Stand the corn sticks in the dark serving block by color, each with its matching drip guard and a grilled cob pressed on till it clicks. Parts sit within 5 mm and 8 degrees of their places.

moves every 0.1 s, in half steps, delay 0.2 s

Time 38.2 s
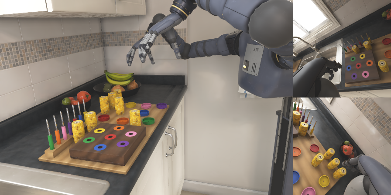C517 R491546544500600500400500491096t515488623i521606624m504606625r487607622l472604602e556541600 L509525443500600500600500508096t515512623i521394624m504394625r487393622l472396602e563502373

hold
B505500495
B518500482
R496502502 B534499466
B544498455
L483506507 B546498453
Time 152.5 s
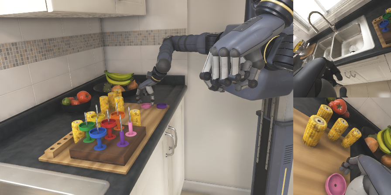C517 R493599540500600500417500555062t515508625i524586626m506585626r490540566l478539559e534530602 L535530351500600500600500508006t517468606i518437608m507457574r490460566l478461560e626524345

hold
Rt500503500i500497500m500496500
Rt500504500i500496500m500495500
Rt500504500i500496500m500495500
Rt500504500i500495500m500495500
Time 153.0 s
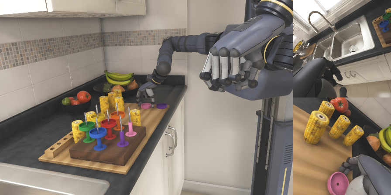C517 R494600540500600500417500555059t515509625i524584626m506583626r490540566l478539559e534530602 L535530351500600500600500508006t517468606i518437608m507457574r490460566l478461560e626524345

Rt500504500i500495500m500494500
Rt500499500i500495500m500498500
Rt500501500i500499500
Rt500506499i500499499m500498499r500500499
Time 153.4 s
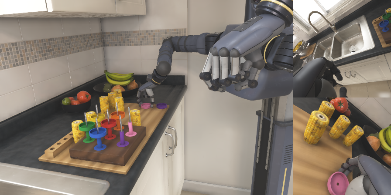C517 R494600540500600500417500555051t515512625i524579626m506578626r490540566l478539559e534530602 L535530351500600500600500508006t517468606i518437608m507457574r490460566l478461560e626524345

Rt500512499i499497500m500496499r500500497l501500498
Rt500513498i499495499m500494498
R500498500t501511499r500500497l501500497
R500484500t501512499i500493499m500492498r500500497
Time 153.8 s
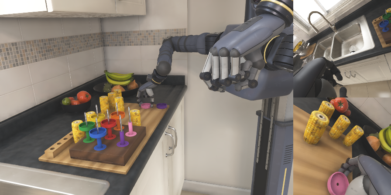C517 R494600540500600500417500555050t515513624i524579625m506578626r490540565l479539559e534530602 L535530351500600500600500508006t517468606i518437608m507457574r490460566l478461560e626524345

R498468494l501500498
R494458470500498500500m500493499r500500497l500500498
R492454441500496500500
R487454419500494500500r500501497l500500498
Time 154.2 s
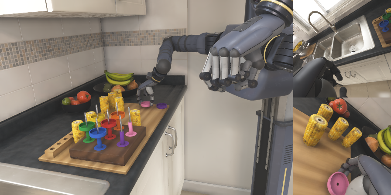C517 R493595539500600500417500555049t515513624i524578625m507577625r490540561l479539555e532529601 L535530351500600500600500508006t517468606i518437608m507457574r490460566l478461560e626524345

R484458407500494500500
R484462405502494500500r500501498l500501498e427476415 Le502500500
R486462405500492500500
R486460405500490500500
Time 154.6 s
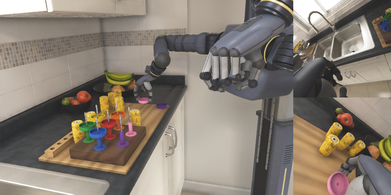C517 R490586521500600500414500552049t515513624i524578625m507577625r490540558l479540553e516525585 L535530351500600500600500508006t517468606i518437608m507457574r490460566l478461560e626524345

R486460405500490500500r500501499l500501499e456456413
R486460405500490500500e464440407
R486460405500492500500e474440412
R486462405498492500500r499501499l500501499
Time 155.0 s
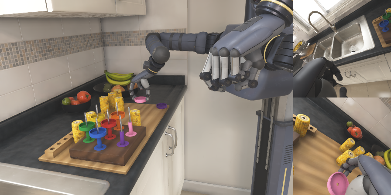C517 R488578502500600500411500546049t515513624i524578625m507577625r490541557l478541552e508519570 L535530351500600500600500508006t517468606i518437608m507457574r490460566l478461560e626524345

R484462407498490500500
R484460407498490500500
R486460405500492500500e500456412
R486460405500492500500e506454410
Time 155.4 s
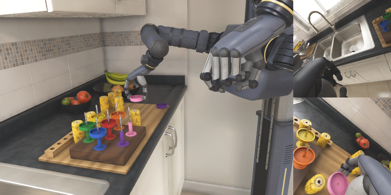C517 R484569481500600500408500540049t515513624i524578625m507577625r490542556l478542551e503510551 L535530351500600500600500508006t517468606i518437608m507457574r490460566l478461560e626524345

R486460405500492502500e508472416
R486464411498494502500
R487470421498496500500
R491492447
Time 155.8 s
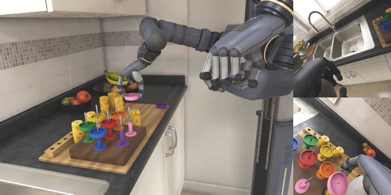C517 R481560457500600500406500534049t515513624i524578625m507577625r490542556l478542551e504502527 L535530351500600500600500508006t517468606i518437608m507457574r490460566l478461560e626524345

R496512474500498502500
R499514492
hold
R500500502498500500500
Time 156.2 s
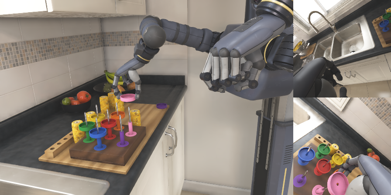C517 R479558447500600500405500532049t515513624i524578625m507577625r490542556l478542551e505502520 L535531351500600500600500508006t517468606i518437608m507457574r490460566l478461560e626524345

hold
R500502500
R500510498
R502520498
